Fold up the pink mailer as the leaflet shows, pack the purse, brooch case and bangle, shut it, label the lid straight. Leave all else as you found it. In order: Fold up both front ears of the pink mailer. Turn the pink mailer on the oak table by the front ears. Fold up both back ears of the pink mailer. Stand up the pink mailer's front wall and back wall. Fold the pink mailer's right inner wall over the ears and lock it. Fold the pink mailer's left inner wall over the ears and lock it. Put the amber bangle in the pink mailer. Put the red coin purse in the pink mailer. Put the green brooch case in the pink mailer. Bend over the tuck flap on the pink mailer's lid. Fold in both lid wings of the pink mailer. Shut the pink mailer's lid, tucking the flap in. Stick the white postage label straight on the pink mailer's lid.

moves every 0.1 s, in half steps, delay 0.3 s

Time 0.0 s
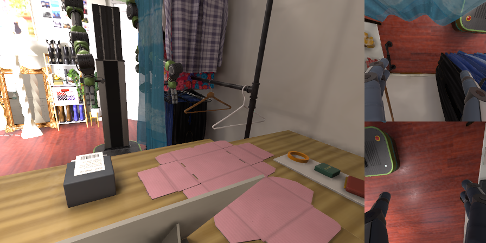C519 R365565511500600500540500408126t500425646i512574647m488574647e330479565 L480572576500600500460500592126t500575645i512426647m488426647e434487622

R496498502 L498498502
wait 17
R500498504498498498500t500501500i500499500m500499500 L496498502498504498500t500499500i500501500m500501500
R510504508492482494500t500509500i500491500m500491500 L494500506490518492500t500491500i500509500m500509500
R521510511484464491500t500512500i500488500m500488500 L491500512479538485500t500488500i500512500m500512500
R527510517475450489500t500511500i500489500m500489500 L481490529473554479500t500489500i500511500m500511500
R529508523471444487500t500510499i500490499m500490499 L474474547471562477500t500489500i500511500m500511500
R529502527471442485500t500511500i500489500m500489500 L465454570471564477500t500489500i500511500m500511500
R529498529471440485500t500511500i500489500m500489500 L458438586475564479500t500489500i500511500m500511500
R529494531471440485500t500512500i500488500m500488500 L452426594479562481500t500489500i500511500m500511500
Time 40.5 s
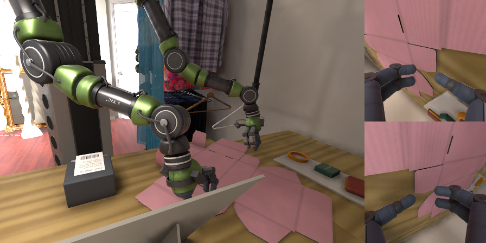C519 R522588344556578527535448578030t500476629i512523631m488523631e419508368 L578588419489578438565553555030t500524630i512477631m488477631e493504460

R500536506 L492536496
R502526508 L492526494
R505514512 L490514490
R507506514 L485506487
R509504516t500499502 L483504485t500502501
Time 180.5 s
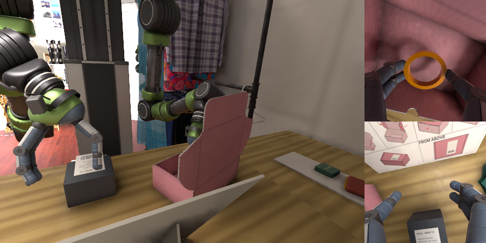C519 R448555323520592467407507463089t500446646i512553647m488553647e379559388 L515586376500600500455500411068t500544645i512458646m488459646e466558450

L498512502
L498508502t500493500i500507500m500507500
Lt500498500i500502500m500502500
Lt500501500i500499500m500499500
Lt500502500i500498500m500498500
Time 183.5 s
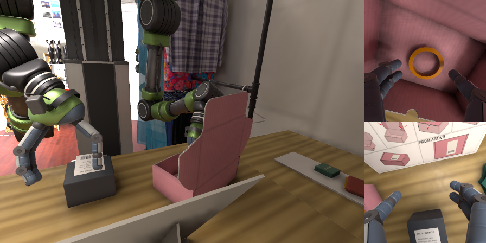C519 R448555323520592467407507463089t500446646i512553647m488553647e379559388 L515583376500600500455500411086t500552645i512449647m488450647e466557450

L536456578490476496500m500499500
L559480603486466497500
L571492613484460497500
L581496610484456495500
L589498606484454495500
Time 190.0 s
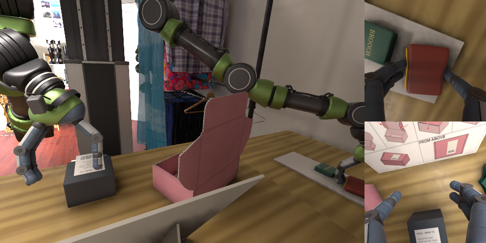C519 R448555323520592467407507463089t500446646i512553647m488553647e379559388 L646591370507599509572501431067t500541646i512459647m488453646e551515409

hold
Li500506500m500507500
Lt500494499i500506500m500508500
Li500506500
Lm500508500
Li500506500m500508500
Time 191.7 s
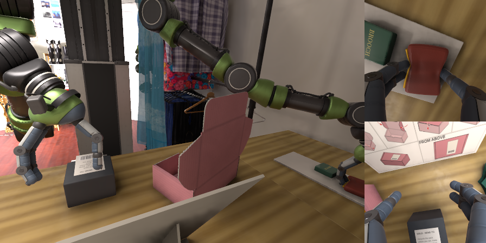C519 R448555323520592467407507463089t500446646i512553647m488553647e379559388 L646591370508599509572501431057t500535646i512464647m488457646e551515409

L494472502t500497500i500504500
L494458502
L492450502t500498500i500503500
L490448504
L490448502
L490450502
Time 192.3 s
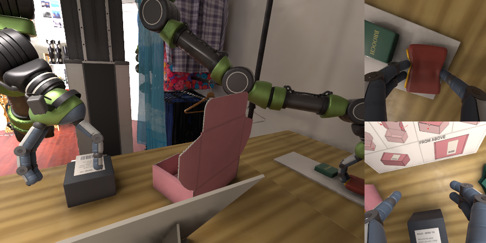C519 R449555323520592467407507463089t500446646i512553647m488553647e379559388 L646587370508599509572501431055t500534646i512465647m488459646e549518410

L492450502t500499500i500502500
L494462502
hold
hold
Lm500501500
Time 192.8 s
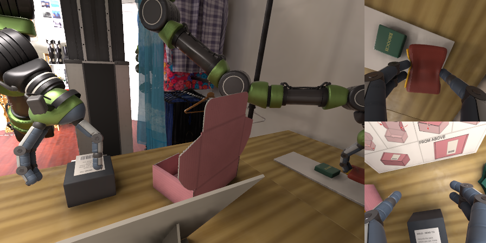C519 R448555323520592467407507463089t500446646i512553647m488553647e379559388 L644578371508599509572500431055t500534646i512465647m488460646e547521410

hold
hold
L471472517496496496500
L443446533492492492500
L416424550490490490500
L402412556487488489500
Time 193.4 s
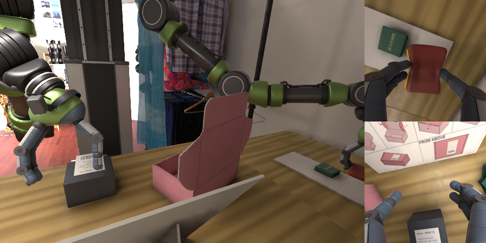C519 R448555323520592467407507463089t500446646i512553647m488553647e379559388 L644576371508599509572500431055t500535646i512465647m488460646e547521411

L395410561487488489500
L393410563487488487500
L393414565485488485500
L391418567485488485500
L389424571485490483500
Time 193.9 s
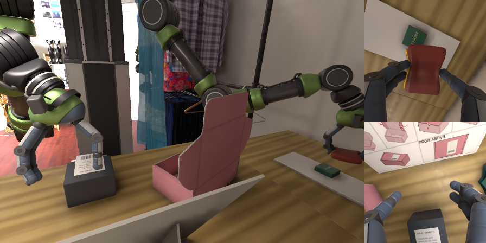C519 R448555323520592467407507463089t500446646i512553647m488553647e379559388 L631564379514599503576491436055t500535646i512465647m488460646e533538418

L389430575485492481500
L392448587487498477500
L396470599491506474500
L409500608497520474500
L421528614505534476500
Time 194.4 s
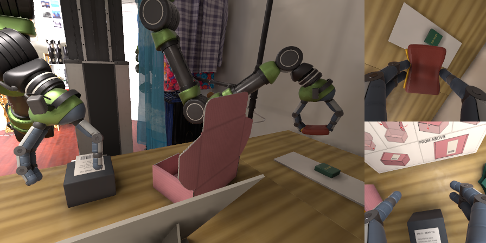C519 R448555323520592467407507463089t500446646i512553647m488553647e379559388 L610548391526596494578475443055t500535646i512465647m488460646e516550426

L427548605511548481500
L428556591517558485500
L421556568522566491500
L412550544526570495500
L399542519526572501500
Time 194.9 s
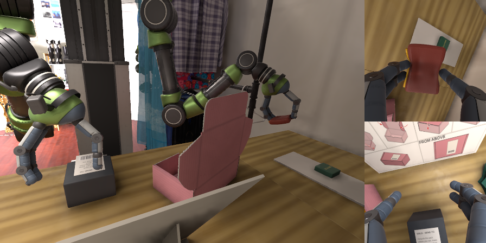C519 R448555323520592467407507463089t500446646i512553647m488553647e379559388 L593549411540591488564463433055t500535646i512465647m488460646e492558437

L388534495526572505500
L379526473526570507500
L374522458524566507500
L371518444522562509500
L373514434520556509500
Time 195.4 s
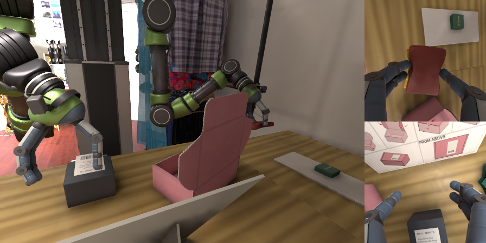C519 R448555323520592467407507463089t500446646i512553647m488553647e379559388 L575559419536592485526475407055t500535646i512465647m488460646e479559439

L377510425519552511500
L380508419517548511500
L382508415515546511500
L384506411514542509500
L386506409512540509500
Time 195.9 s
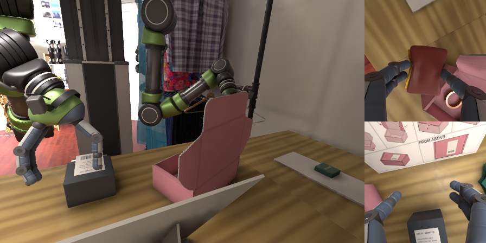C519 R448555323520592467407507463089t500446646i512553647m488553647e379559388 L551562408526596486486490401055t500535646i512465647m488460646e468558440

L388506407512538509500
L390506405510536510500
L394506403510534510500
L418504424506526508500
L448500454
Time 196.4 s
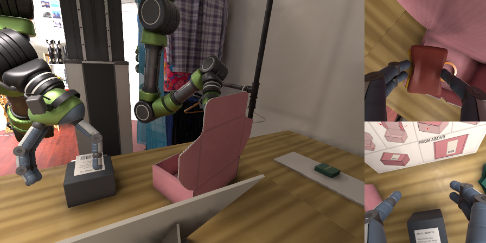C519 R448555323520592467407507463089t500446646i512553647m488553647e379559388 L529564390516598490459498409055t500535646i512465647m488460646e464558446

hold
L490498492500502502500
hold
hold
L502526498
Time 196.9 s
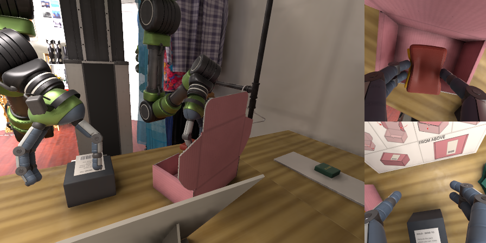C519 R448555323520592467407507463089t500446646i512553647m488553647e379559388 L515565377511599493444500417055t500535646i512465647m488460646e469558447

L502552498
L502574498
L502582498
L502586498
L502582498
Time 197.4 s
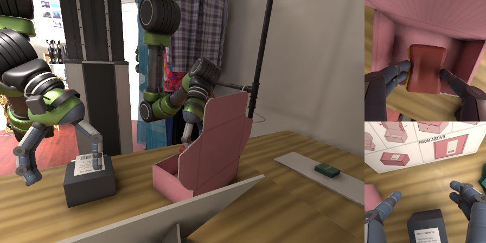C519 R448555323520592467407507463089t500446646i512553647m488553647e379559388 L515568376510599493444500417055t500535646i512465647m488460646e468558448

L500566500
L500544502
L498530502
L498520502
L498512502
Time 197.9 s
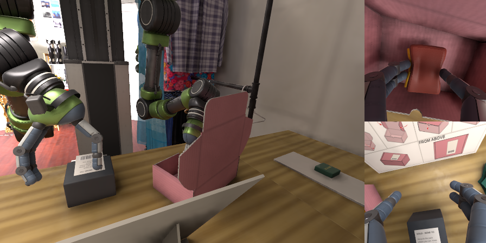C519 R448555323520592467407507463089t500446646i512553647m488553647e379559388 L515584376510599493444500417055t500535646i512465647m488460646e463557453

L500506502t500499499i500501499
Lt500503500i500497500m500499500
Lt500511500i500490500m500494500
Lt500515500i500486500m500491500
Lt500513500i500488500m500492500
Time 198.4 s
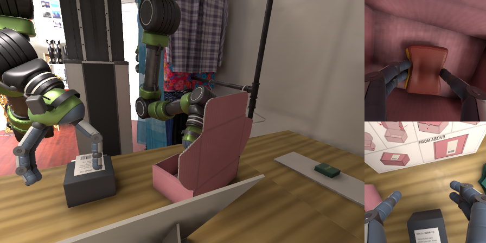C519 R448555323520592467407507463089t500446646i512553647m488553647e379559388 L515588376510599493444500417055t500535646i512465647m488460646e462556454

hold
hold
hold
hold
hold
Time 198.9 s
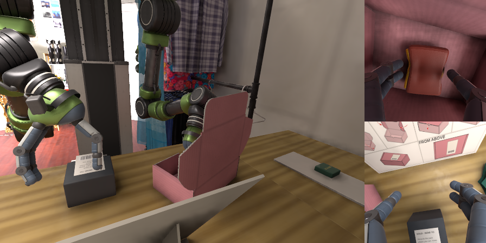C519 R448555323520592467407507463089t500446646i512553647m488553647e379559388 L515589376510599493444500417083t500551646i512451647m488451647e462556454

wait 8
L500500502
hold
hold
hold
L498472502
L498444502
L494420504
L492410508
L489408513
L491412518t500497500i500504500m500504500
L516440541496494498500t500496500m500505500
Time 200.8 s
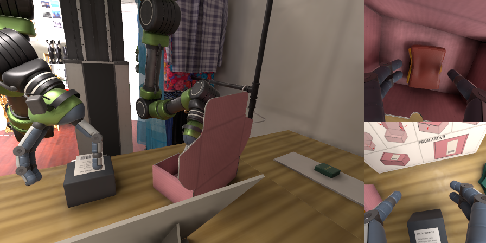C519 R448555323520592467407507463089t500446646i512553647m488553647e379559388 L515582376510599493444500417083t500551646i512450647m488450647e463557453

L547470568492488494500t500496500i500504500
L572494589490482492500t500499500i500501500m500501500
L585502600488478491500t500495500i500504500m500504500
L589506602488476491500t500499500i500501500m500501500
L591506602486474491500t500496500i500503500m500504500
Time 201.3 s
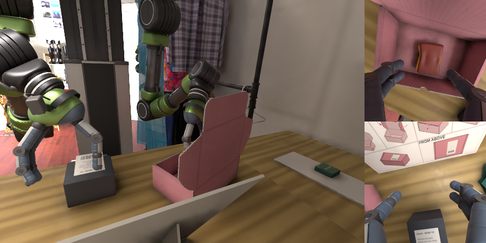C519 R448555323520592467407507463089t500446646i512553647m488553647e379559388 L517568381511599491446499416077t500548646i512454647m488454647e464557450

L594504598484472491500t500500499i500500499m500499500
L598500596484470491500i500500499m500499500
L604496589482468493500t500501500i500499500
L610492583482464493500
L615486569480462495500
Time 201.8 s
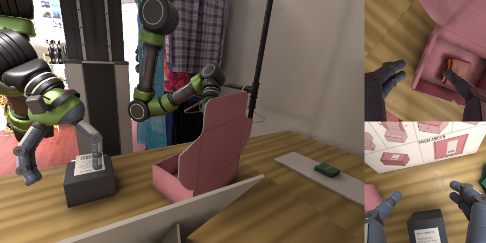C519 R448555323520592467407507463089t500446646i512553647m488553647e379559388 L534569400518597484460492409071t500544646i512456647m488457647e457556444

L622482553480460497500
L626476532480460501500
L629474512482460503500
L630472492486462507500
L629474476488466507500
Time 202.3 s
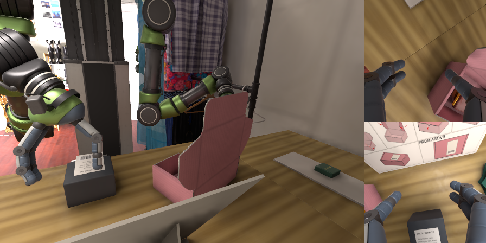C519 R448555323520592467407507463089t500446646i512553647m488553647e379559388 L556567415527593476482481404073t500545646i512455647m488456647e468558438

L629476466490470508500
L626478458492472510500
L626482454497474512500
L624486450499476512500
L626490450503478514500
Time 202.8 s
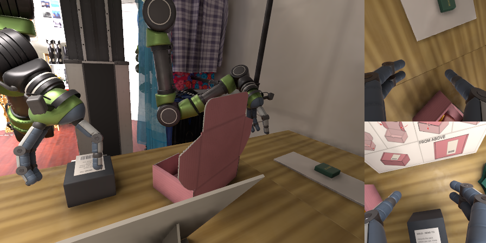C519 R448555323520592467407507463089t500446646i512553647m488553647e379559388 L581563414529592474507471405073t500545646i512455647m488456647e489558440

L626496448505478514500
L626502448507480516500
L624508448509480518500
L622518450513480519500
L620532455517480523500
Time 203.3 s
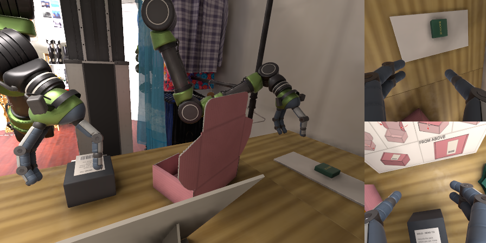C519 R448555323520592467407507463089t500446646i512553647m488553647e379559388 L607561405523595478525472407073t500545646i512455647m488456647e512552437

L606556459525478527500
L589572466529478531500
L555560478525484523500
hold
hold
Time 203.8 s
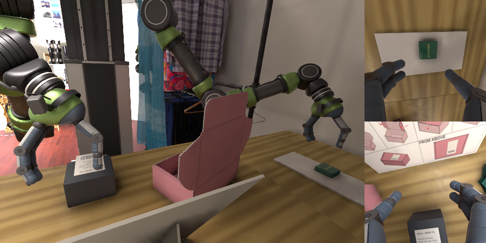C519 R448555323520592467407507463089t500446646i512553647m488553647e379559388 L631566397511599489541485410073t500545646i512455647m488456647e536538430

hold
L498500500500500500500
hold
hold
hold
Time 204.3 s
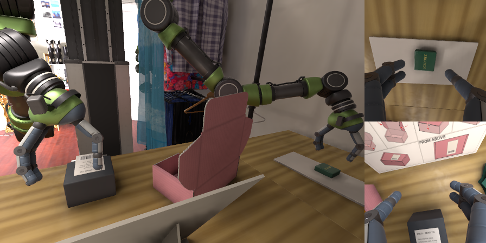C519 R448555323520592467407507463089t500446646i512553647m488553647e379559388 L638574394501600500548500412073t500545646i512455647m488456647e545529426

L494524498t500499500i500501500m500501500
L492550498
L490572496
L494578498
L496564498500500500500t500496500i500503500m500503500
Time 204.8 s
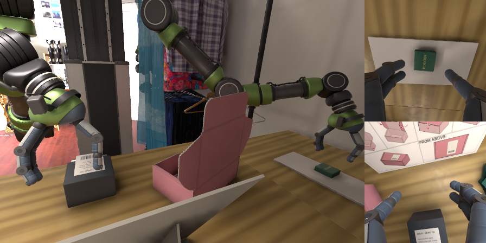C519 R448555323520592467407507463089t500446646i512553647m488553647e379559388 L638575394500600500548499412073t500545646i512455647m488456647e545528426

L496546500t500498500i500502500m500502500
L496532502t500496500i500503500m500503500
L496524502t500501500i500501500m500501500
L496516502t500501500
Lt500501500
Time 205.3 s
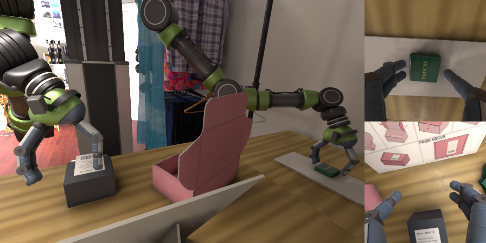C519 R448555323520592467407507463089t500446646i512553647m488553647e379559388 L637588393500600500548500412068t500543646i512457647m488458647e544529426

hold
L498502500t500496500i500504500m500504500
Lt500488500i500512500m500512500
L498502500500500500500t500488500
Lt500495500i500512500m500511500
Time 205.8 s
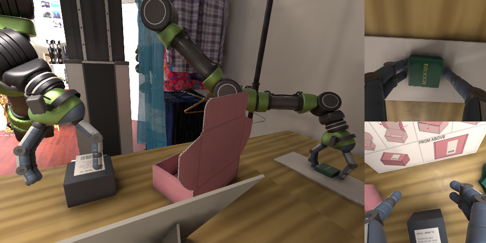C519 R448555323520592467407507463089t500446646i512553647m488553647e379559388 L637591393500600500548500412067t500543646i512458647m488459646e544529426

Li500500499m500501500
Lt500494498i500503499m500503499
Lt500490498i500505499m500506499
Li500507499m500507499
Lt500491498i500509499m500510499
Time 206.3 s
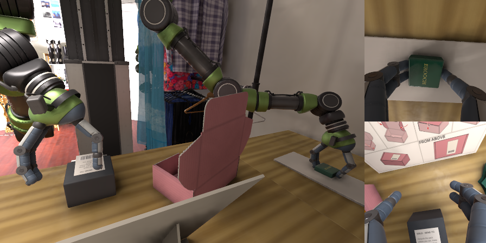C519 R448555323520592467407507463089t500446646i512553647m488553647e379559388 L637591394500600500548500412055t500535646i512464647m488464647e544529426

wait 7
L496484500
L496466500
L498450500
L492442504
L461438516494500498500
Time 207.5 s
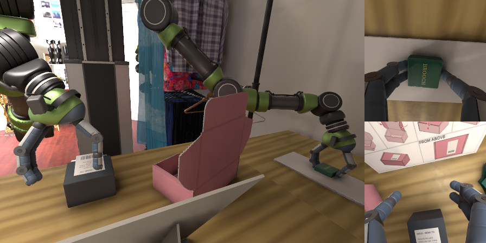C519 R448555323520592467407507463089t500446646i512553647m488553647e379559388 L637591393500600500548500412053t500534645i512464646m488464646e544529425

L423438529488502497500
L394440543482504497500
L378440550480506495500
L374442558480508495500
L373446562480508495500
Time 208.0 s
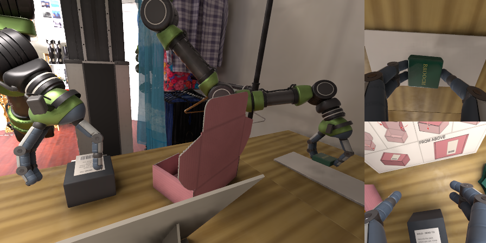C519 R448555323520592467407507463089t500446646i512553647m488553647e379559388 L631580396501600497548496412053t500534645i512464646m488464646e539534427

L375452568478510495500
L375458574476510493500
L377466580476512493500
L380472585476516491500
L384484591475520489500
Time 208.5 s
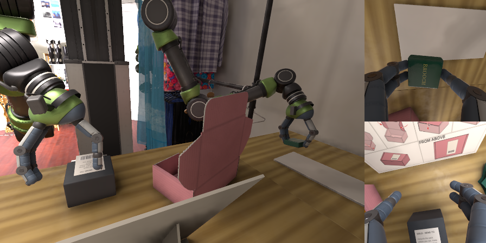C519 R448555323520592467407507463089t500446646i512553647m488553647e379559388 L608569406505598482543482412053t500534645i512464646m488464646e519549436

L388496593475526485500
L386514583479534481500
L383528561485544477500
L382530513497550476500
L384524467507552478500
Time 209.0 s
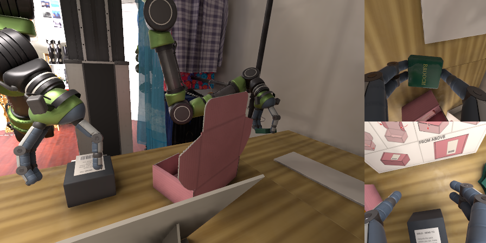C519 R448555323520592467407507463089t500446646i512553647m488553647e379559388 L585566423510593466530464412053t500534645i512464646m488464646e499556442

L387512431517548483500
L388504411521544487500
L392496405524538491500
L392490403524534495500
L392486405524532497500
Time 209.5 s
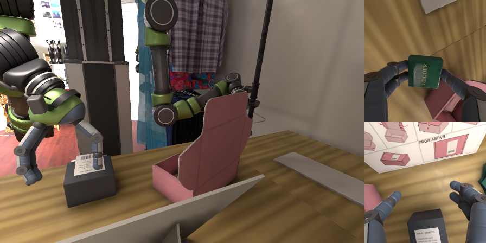C519 R448555323520592467407507463089t500446646i512553647m488553647e379559388 L563570421512592464496464407053t500534645i512464646m488464646e482559440

L390486407522530499500
L388486407522528499500
L388486409522526501500
L386486411524526501500
L384486413522526503500
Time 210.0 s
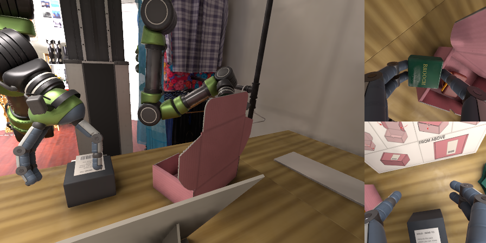C519 R448555323520592467407507463089t500446646i512553647m488553647e379559388 L542569402508597478473481406053t500534645i512464646m488464646e468558439

L382488415522526503500
L386490421522524505500
L415492444516516503500
L449496468
L477498487502504502500
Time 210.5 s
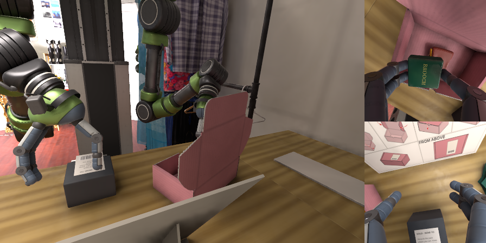C519 R448555323520592467407507463089t500446646i512553647m488553647e379559388 L520567384505600493457496410053t500534645i512464646m488464646e465558446

hold
hold
hold
L506528496500502500500
L510560492498504498500
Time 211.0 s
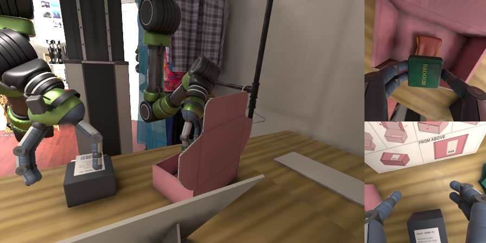C519 R448555323520592467407507463089t500446646i512553647m488553647e379559388 L512566379503600498452500412053t500534645i512464646m488464646e469558447

L512586491498506498500
L510592492
L508574496498504498500
L504550498
L502532500
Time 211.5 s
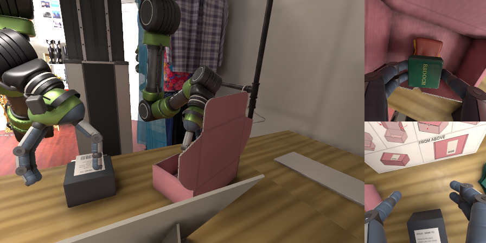C519 R448555323520592467407507463089t500446646i512553647m488553647e379559388 L513575377503600498450500414053t500534645i512464646m488464646e467558449

L498522502
hold
L498506502t500493499i500506499m500506499
Lt500498500i500502500m500502500
Lt500501500i500499500m500499500
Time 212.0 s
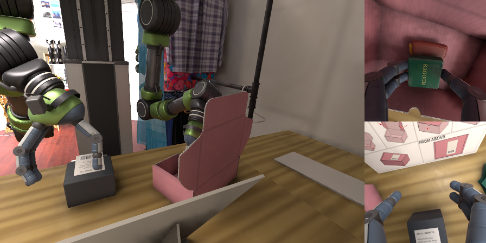C519 R448555323520592467407507463089t500446646i512553647m488553647e379559388 L514584376504600497449499414053t500534645i512464646m488464646e464557452

Lt500502500i500498500m500498500
Lt500503500i500497500m500497500
Lt500504500i500496500m500496500
Lt500509500i500494500m500493500
Lt500507500m500495500
